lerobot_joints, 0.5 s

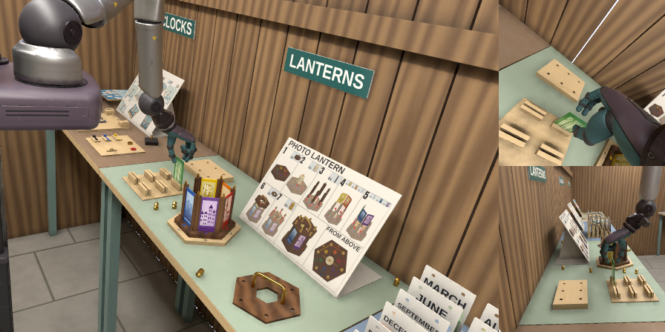R joints -40 68 -2 105 35 -34 -4, 475 261 116, 6 1 -100, 99 13 6, 26, tips 15 26 124, 24 68 125, 6 67 125, -10 40 66, -21 39 60. Torso joints 975. Base. Camera -32 -948 646, 51 78 -37, 86 -48 16
{"j1.pos": -39.6, "j2.pos": 67.8, "j3.pos": -1.6, "j4.pos": 104.9, "j5.pos": 34.8, "j6.pos": -33.7, "j7.pos": -4.3, "grip.pos": 27, "thumb_x.pos": 14.7, "thumb_y.pos": 26.3, "thumb_z.pos": 123.9, "index_x.pos": 24.1, "index_y.pos": 67.5, "index_z.pos": 124.8, "middle_x.pos": 6.4, "middle_y.pos": 67.1, "middle_z.pos": 125.1, "ring_x.pos": -9.8, "ring_y.pos": 40.4, "ring_z.pos": 65.9, "little_x.pos": -21.3, "little_y.pos": 38.8, "little_z.pos": 59.9, "t1.pos": 975.3, "forward.pos": 0.0, "left.pos": 0.0, "turn_left.pos": 0.0}

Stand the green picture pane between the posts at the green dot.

{"j1.pos": -39.7, "j2.pos": 68.2, "j3.pos": -1.7, "j4.pos": 104.5, "j5.pos": 35.4, "j6.pos": -33.6, "j7.pos": -4.4, "grip.pos": 27, "thumb_x.pos": 14.7, "thumb_y.pos": 25.7, "thumb_z.pos": 123.7, "index_x.pos": 23.9, "index_y.pos": 67.9, "index_z.pos": 124.7, "middle_x.pos": 5.7, "middle_y.pos": 67.0, "middle_z.pos": 125.1, "ring_x.pos": -9.9, "ring_y.pos": 40.4, "ring_z.pos": 66.0, "little_x.pos": -21.1, "little_y.pos": 38.9, "little_z.pos": 60.0, "t1.pos": 975.4, "forward.pos": 0.0, "left.pos": -0.1, "turn_left.pos": 0.0}
